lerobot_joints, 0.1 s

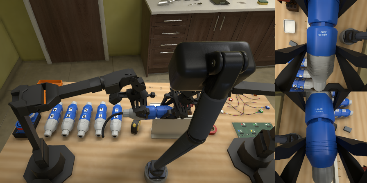R joints 73 -4 101 9 49 159, 170 -33 227, 5 57 -82, 100 -2 4, 52. L joints 74 5 83 4 76 162, 171 42 236, 2 -28 -96, -100 3 -3, 57. Camera -326 113 836, 72 -5 -70, -6 -100 2
{"right_j1.pos": 72.8, "right_j2.pos": -4.1, "right_j3.pos": 101.3, "right_j4.pos": 9.3, "right_j5.pos": 48.8, "right_j6.pos": 159.2, "right_grip.pos": 78, "left_j1.pos": 73.8, "left_j2.pos": 5.0, "left_j3.pos": 83.2, "left_j4.pos": 3.7, "left_j5.pos": 75.6, "left_j6.pos": 161.5, "left_grip.pos": 86}

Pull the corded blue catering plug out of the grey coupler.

{"right_j1.pos": 72.2, "right_j2.pos": -6.4, "right_j3.pos": 103.9, "right_j4.pos": 9.2, "right_j5.pos": 48.5, "right_j6.pos": 158.4, "right_grip.pos": 63, "left_j1.pos": 73.2, "left_j2.pos": 3.2, "left_j3.pos": 85.5, "left_j4.pos": 3.8, "left_j5.pos": 75.9, "left_j6.pos": 161.3, "left_grip.pos": 70}
